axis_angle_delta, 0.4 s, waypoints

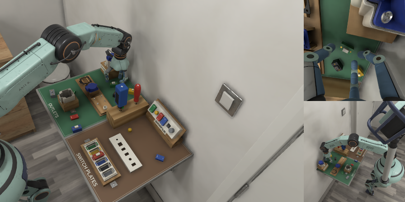R 596 281 851, 0 0 -100, 98 -20 0, 47, tips 0 -60 147, 15 9 147, -15 9 147. Base. Camera 164 -578 1776, 42 53 -74, 86 -49 14

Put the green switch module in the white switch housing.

position: -0.1 -0.1 -2.5; rotation: -0.62 -0.20 -0.75 0.5; gripper: 4.8; thumb: 0.0 0.0 -0.1; index: 0.0 0.0 0.0; middle: 0.0 0.0 0.0
